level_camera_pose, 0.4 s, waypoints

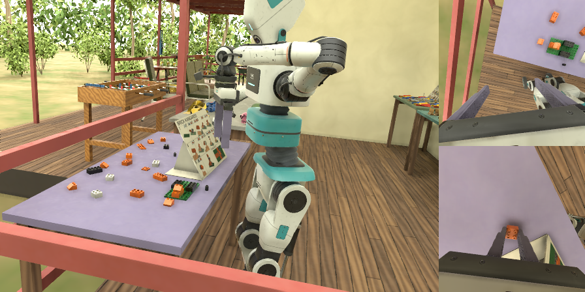R 28 584 2123, -10 99 -7, 54 0 -84, 31. L 26 292 1164, 0 100 0, -17 0 99, 128. Base. Camera 618, 2 26 96, 100 -7 0
R507646781490599493554500416031 L507573541500600500483500599128 B500500500

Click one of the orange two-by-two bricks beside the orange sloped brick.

R508608776494599490586500449000
